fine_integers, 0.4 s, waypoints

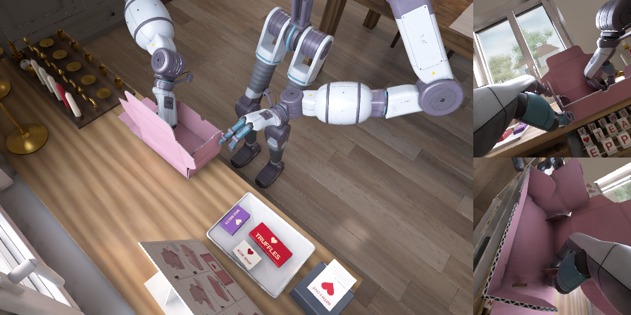R 596 -81 785, 44 -25 -86, 47 88 -2, 0, tips 19 45 153, 28 62 154, 6 64 152. L 446 151 813, 71 -18 -68, -70 -2 -72, 47, tips 61 -38 151, 33 -130 153, 6 -81 155. Camera 956 563 1720, -44 -34 -83, -68 73 6
59618,-8080,78544,6250,25502,-1962,0,1893,4484,15263,2797,6212,15366,580,6358,15229,44592,15104,81263,-17510,18442,-9317,4670,6078,-3830,15054,3280,-13022,15348,624,-8056,15466

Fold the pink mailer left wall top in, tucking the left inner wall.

59442,-8459,77036,6211,25617,-2173,0,2427,6791,14451,2865,4851,14775,604,6084,15085,45181,13422,82330,-18559,18119,-9600,4504,6084,-3842,15052,2545,-12952,15336,626,-8053,15470
